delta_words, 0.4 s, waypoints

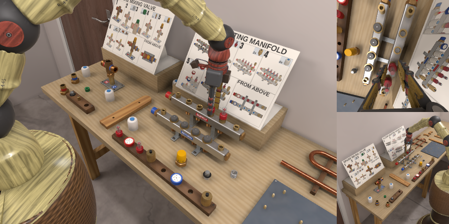R 165 611 748, 0 100 0, 40 -1 91, 33. Base. Camera 760, 0 65 76, 100 0 0

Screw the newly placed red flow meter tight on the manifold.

R up 1 near 1 ccw 8 close 33
